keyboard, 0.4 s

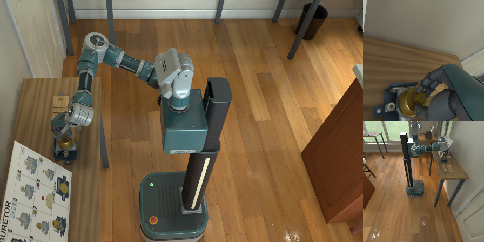R -359 1212 776, 0 100 -2, -88 1 48, 17, tips 13 31 124, 24 64 125, 6 63 125, -10 41 56, -22 41 51. Base. Camera 2193, 8 81 59, 100 -9 0

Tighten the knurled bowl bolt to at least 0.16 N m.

> r1 w1 e1 z4 thumb 1 -2 0 index 0 3 0 middle 0 3 0
